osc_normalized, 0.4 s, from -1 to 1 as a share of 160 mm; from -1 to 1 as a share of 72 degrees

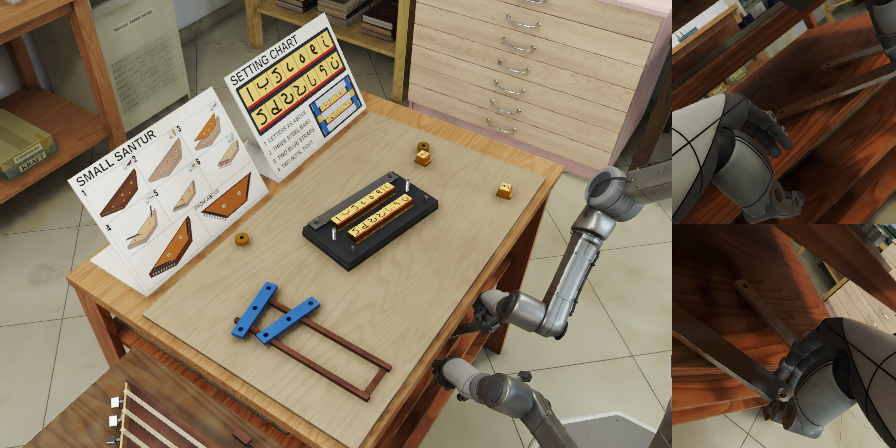R 487 -135 489, -1 -8 -100, 77 -63 4, 22, tips 16 33 133, 24 71 135, 6 71 134, -11 46 60. L 470 88 507, 18 -12 -98, -94 25 -21, 48, tips 13 -19 134, 26 -83 135, 7 -83 135, -11 -43 71. Base. Camera 222 919 1843, 41 -59 -70, -82 -57 0

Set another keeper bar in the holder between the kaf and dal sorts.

[-0.049, -0.095, 0.025, -0.027, -0.024, 0.086, 0.87, 0.000, 0.000, 0.000, 0.000, 0.000, 0.000, 0.000, 0.000, 0.000, 0.000, 0.000, 0.000, 0.020, -0.021, -0.011, 0.000, 0.000, -0.004, 0.08, 0.000, 0.000, 0.000, 0.000, 0.000, 0.000, 0.000, 0.000, 0.000, 0.000, 0.000, 0.000, 0.000, 0.000, 0.000]
